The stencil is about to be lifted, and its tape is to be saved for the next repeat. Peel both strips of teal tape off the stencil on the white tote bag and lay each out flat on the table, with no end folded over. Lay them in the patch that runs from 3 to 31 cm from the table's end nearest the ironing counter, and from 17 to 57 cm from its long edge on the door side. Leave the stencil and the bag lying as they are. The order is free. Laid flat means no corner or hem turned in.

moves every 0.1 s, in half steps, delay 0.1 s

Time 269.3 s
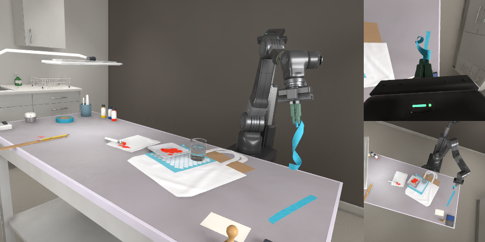C514 R607549465508597475578479441001e612477571

R499500504501472519500
R499502504498472520500
R499502502496472520500
R499500502496472520500
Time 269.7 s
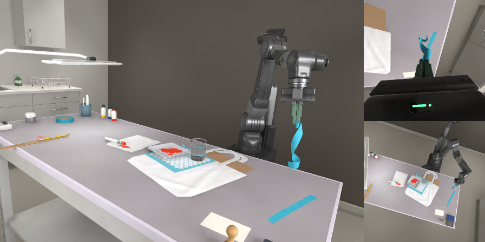C514 R607550465500597476590490457001e613477570

R499500504499472518500
R499500504499472518500
R499500502497472518500
R499500502496472520500
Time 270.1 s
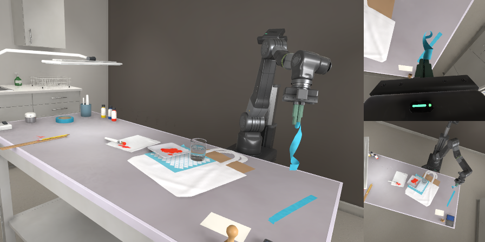C514 R607550465492596474597502477001e614477572

R499500502496474520500
R499500502494474519500
R497502503494474521500
R497500503491476522500
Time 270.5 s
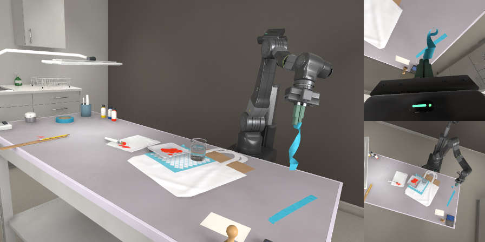C514 R607550465482593467598518498001e615476574

R499500502489476522500
R499500502489476522500
R497502503491476522500
R499502502491476522500
